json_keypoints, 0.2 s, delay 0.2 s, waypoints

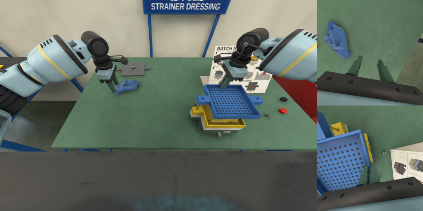R 544 -328 195, -1 0 -100, 100 0 -1, 6. L 548 225 184, 1 0 -100, -100 -1 -1, 45. Base. Head 0 54. Camera 148 0 573, 58 0 -81, 0 -100 0
{"right": {"points": [545.7, -327.9, 314.5, 531.3, -327.9, 194.7, 557.0, -328.0, 194.3]}, "left": {"points": [546.9, 225.7, 304.2, 515.2, 224.9, 184.0, 580.3, 225.4, 184.5]}, "base": [0.0, 0.0, 0.000], "head": [-0.001, 0.951]}

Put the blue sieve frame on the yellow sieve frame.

{"right": {"points": [547.1, -327.6, 313.0, 534.2, -327.7, 193.3, 554.2, -328.0, 192.8]}, "left": {"points": [546.5, 226.0, 304.5, 514.4, 225.1, 184.3, 580.3, 225.7, 184.7]}, "base": [0.0, 0.2, 0.000], "head": [-0.003, 0.950]}
